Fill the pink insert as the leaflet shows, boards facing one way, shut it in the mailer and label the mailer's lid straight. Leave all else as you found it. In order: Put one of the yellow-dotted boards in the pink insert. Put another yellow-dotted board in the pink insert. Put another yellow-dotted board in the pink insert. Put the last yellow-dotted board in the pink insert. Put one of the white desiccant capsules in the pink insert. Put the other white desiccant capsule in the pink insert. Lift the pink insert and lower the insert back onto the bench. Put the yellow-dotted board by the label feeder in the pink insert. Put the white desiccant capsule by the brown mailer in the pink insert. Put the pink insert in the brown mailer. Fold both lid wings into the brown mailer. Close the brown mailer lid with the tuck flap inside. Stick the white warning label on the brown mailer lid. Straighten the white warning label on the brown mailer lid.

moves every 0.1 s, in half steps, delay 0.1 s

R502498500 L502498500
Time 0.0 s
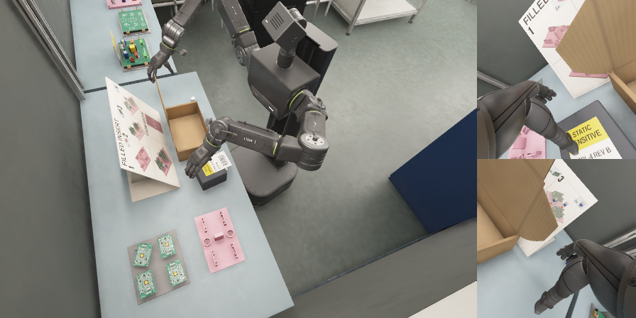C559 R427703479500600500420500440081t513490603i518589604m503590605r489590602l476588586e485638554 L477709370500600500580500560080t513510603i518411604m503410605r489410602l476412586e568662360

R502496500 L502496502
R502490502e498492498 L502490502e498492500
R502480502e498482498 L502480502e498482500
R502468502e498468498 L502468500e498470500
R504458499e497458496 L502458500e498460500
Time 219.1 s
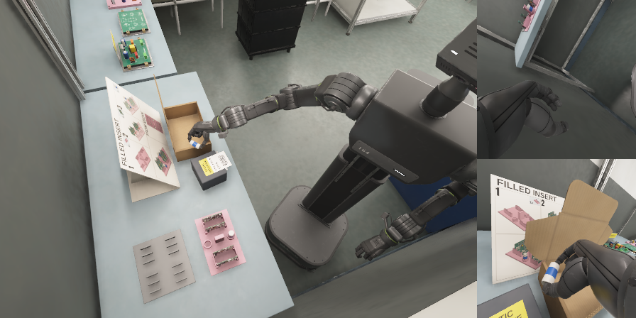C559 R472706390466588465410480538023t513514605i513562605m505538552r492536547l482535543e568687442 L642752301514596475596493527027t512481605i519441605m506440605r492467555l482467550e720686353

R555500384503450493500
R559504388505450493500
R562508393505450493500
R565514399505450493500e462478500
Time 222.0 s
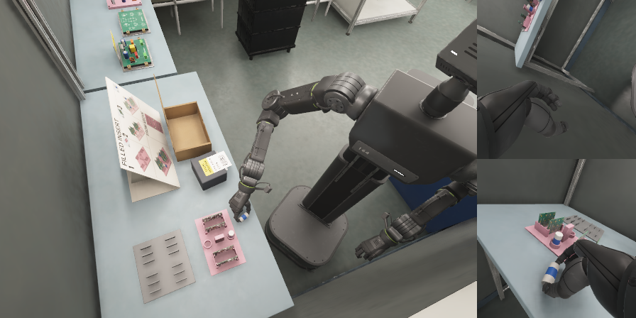C559 R521738330522592469425496434023t513514605i513562605m505538552r492536547l482535543e551688430 L642752301514596476596493527027t512481605i519441605m506440605r492467555l482467550e720686353

hold
Rt499513498
hold
hold
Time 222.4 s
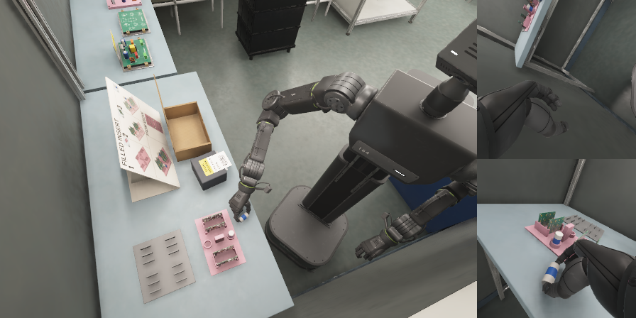C559 R521738330522592469425496434023t512514605i513562605m505538552r492536547l482535543e551688430 L642752301514596475596493527027t512481605i519441605m506440605r492467555l482467550e720686353

R500502500
hold
hold
hold
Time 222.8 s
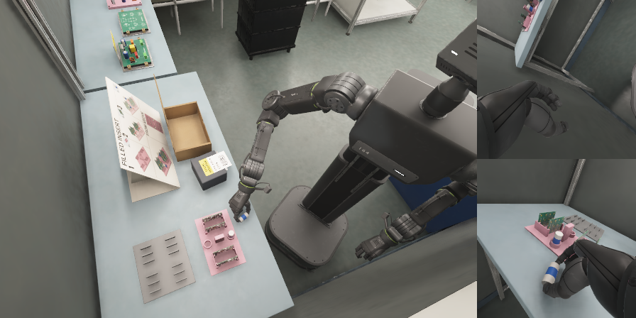C559 R520738330522592469425496434023t512514605i513562605m505538552r492536547l482535543e551688430 L642752301514596475596493527027t512481605i519441605m506440605r492467555l482467550e720686353

Rt500507499i501494499
Rt499500500i500499500
Rt500499500i500501500
Rt500498500i500501500
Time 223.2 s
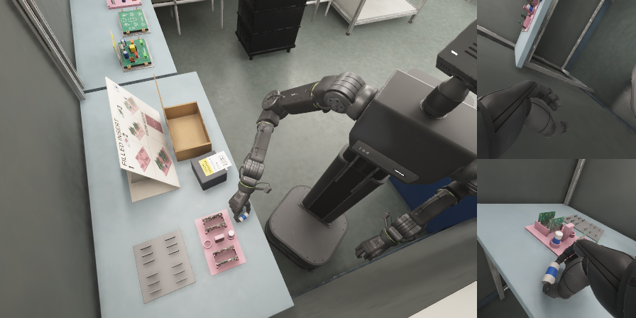C559 R520738330522592469425496434024t512513605i513563605m505538552r492536547l482535543e551688430 L642752301514596475596493527027t512481605i519441605m506440605r492467555l482467550e720686353

R502500500t500498500i500502500
Rt500497500i500503500
Rt500494500i500507500m500499504r500500502l500500501
Rt501495500i500506500m500498506r500499503l500498505
Rt501497500m500499507r500498506l500499504
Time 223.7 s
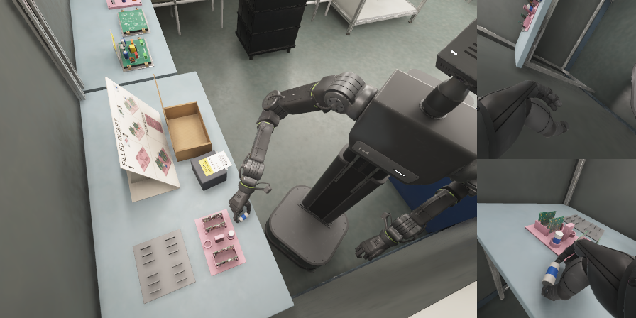C559 R520738330522592469425496434031t512509605i513568605m505537554r492536548l482535543e551688430 L642752301514596476596493527027t512481605i519441605m506440605r492467555l482467550e720686353

Rt501500500m500500505r500499503l500499502
R500492500t500501500m500500504l501499502
R502482500m500500503r500500502l501499502
R502468500
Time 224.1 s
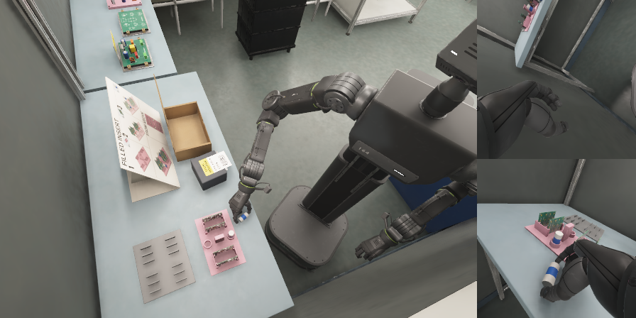C559 R520738330522592469425496434033t513508605i513571605m505536561r492534552l482533547e551688430 L642752301514596476596493527027t512481605i519441605m506440605r492467555l482467550e720686353

R502454500
R500442500r500500502l500500501
R500434500
R500444500l500500501e477476510
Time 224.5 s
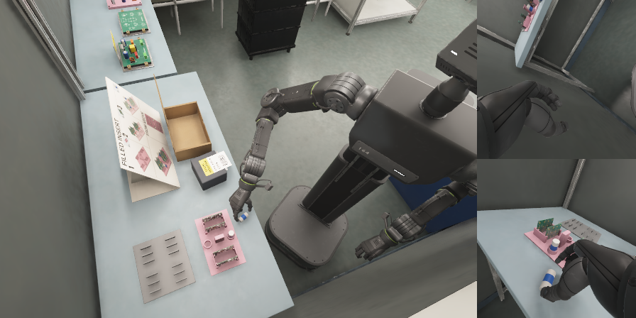C559 R520730330522593469425496434033t513508605i513571605m505536562r492534554l482532549e550686431 L642752301514596476596493527027t512481605i519441605m506440605r492467555l482467550e720686353

R502464500
hold
R502494500
hold
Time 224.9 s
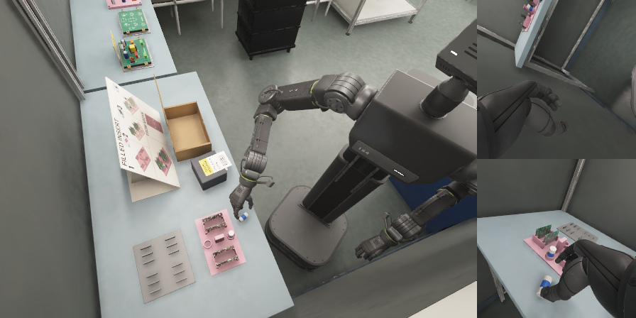C559 R520724330522592469425496434033t513508605i513571605m505536562r492534555l482532550e547683432 L642752301514596476596493527027t512481605i519441605m506440605r492467555l482467550e720686353

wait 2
Rt500498500i501503500m500500503
Rt500493501i503509501m499504519
Rt500486500i505514500m499524537
Rt500484499i505513499m500544538
Ri505510498m501545524
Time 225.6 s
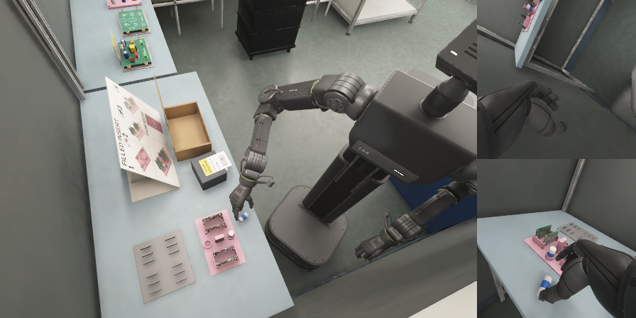C559 R520724330522592469425496434046t513501605i515579606m504540581r492534555l482532550e547683432 L642752301514596476596493527027t512481605i519441605m506440605r492467555l482467550e720686353

Rm501534507
Rm501517500
hold
Rt500499500
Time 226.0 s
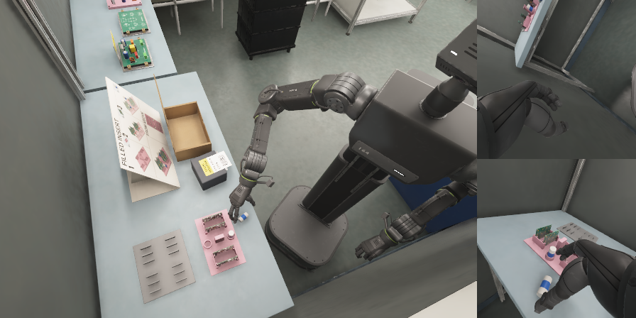C559 R520724330522592469425496434081t513490603i520589604m505587605r492534555l482532550e547683432 L642752301514596476596493527027t512481605i519441605m506440605r492467555l482467550e720686353

R502498500501494506500t500509501i500495501m500494500
R504498499502482516500t500515501i500489501m500488500
R506498499502472524500t500513501i500488501m500487500
R506500499503464530500i500488500m500488500
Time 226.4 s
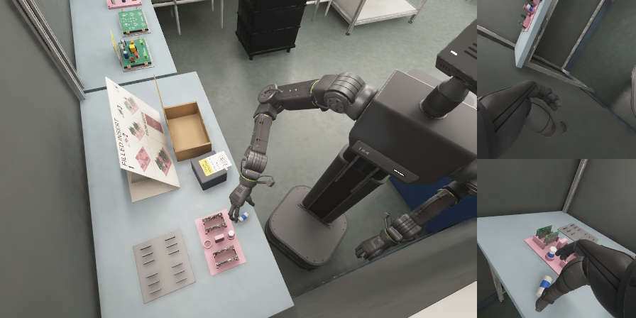C559 R521724330521593470427494432076t512495604i520584605m505584605r492534555l482532550e546682433 L642752301514596476596493527027t512481605i519441605m506440605r492467555l482467550e720686353

R506500499503462532500t500505500i500489500m500488500
R506500501503460534500t500508499i500489500m500488500
R506500501503460534500t500501498i500490500m500490500
R508500501503460532500t500505499i500495500m500495500
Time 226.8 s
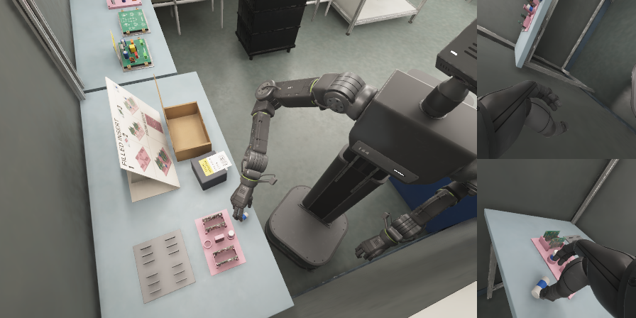C559 R521724330509596475444484418049t513507605i520569605m505569605r492534555l482532550e543678434 L642752301514596475596493527027t512481605i519441605m506440605r492467555l482467550e720686353

R508500499503462532500t500499500i500499500m499500500
R506498499503462532500t500505500i500498500m500498500
R506500501503462534500t500501500m500499500
R506500501503460534500t500505500
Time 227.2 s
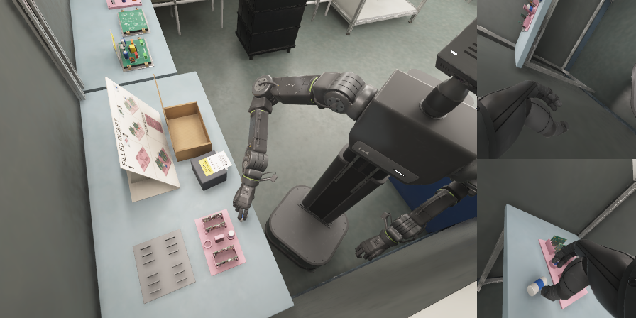C559 R521725331497597477467478408042t513509605i520564606m505564605r492534555l482532550e539673435 L642752301514596475596493527027t512481605i519441605m506440605r492467555l482467550e720686353

R506500501503460534500t500501500
R506500501503460532500t500506500i500498500m500498500
R507500503503462532500t500502500i500500499m500499500
R507500503503462532500t500503500i500499500m500499500
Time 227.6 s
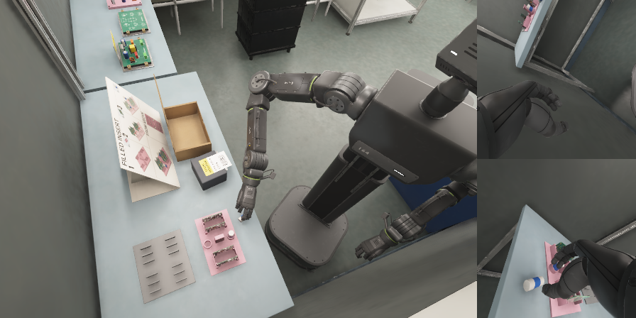C559 R522725331483596477493475403037t513513605i520562605m505563605r492534555l482532550e535668435 L642752301514596475596493527027t512481605i519441605m506440605r492467555l482467550e720686353

R507502503503462532500i500501500m500501500
R508502501503460532500
R506502501503460532500
R507500503503460534500
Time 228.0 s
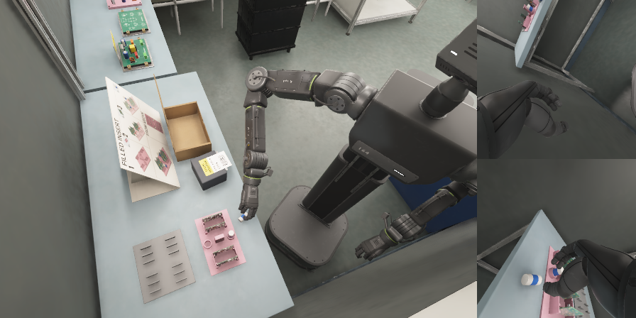C559 R522725331471592473519478404034t513516605i520562605m505562605r492534555l482532550e532663434 L642752301514596475596493527027t512481605i519441605m506440605r492467555l482467550e720686353

R507500503503460534500
R507502503503460534500
R507502503503462532500
R507502503503462532500
